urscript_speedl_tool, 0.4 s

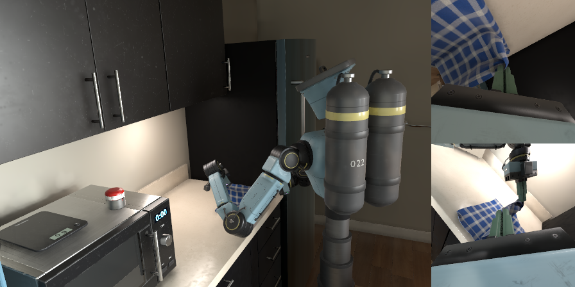R 184 647 1540, -98 19 1, -14 -76 64, 3. L 16 644 1614, 30 63 71, -48 -54 69, 2. Camera 1678, -2 26 97, 100 7 0

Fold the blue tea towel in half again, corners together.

speedl(in_tool([0.024, 0.117, -0.048, -0.20, -0.13, 0.31]), a=5) # right
rq_move(254) # right
speedl(in_tool([-0.099, 0.092, -0.025, -0.20, -0.12, -0.02]), a=5) # left
rq_move(255) # left
